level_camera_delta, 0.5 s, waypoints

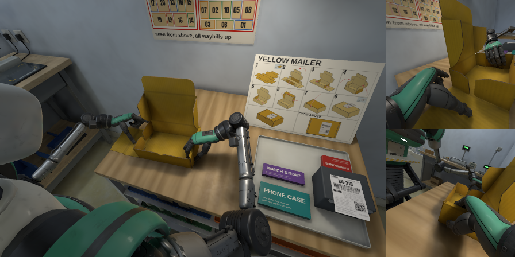R -50 584 380, -37 88 -29, -93 -32 20, 5, tips 12 42 123, 20 62 124, 4 61 122, -12 61 121, -25 71 109. L -291 586 543, 62 75 -23, -70 40 -60, 69, tips 36 9 123, 15 -106 124, 6 -44 74, -10 -40 66, -21 -39 59. Base. Camera 1392, -7 73 68, 100 9 0

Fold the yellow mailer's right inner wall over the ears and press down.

R502520500490508506495t504510497i501500500m500506502r499502500l498500501 L504517501504500498507t477508497i500501500m500501500r500500500l500500499 B500500500
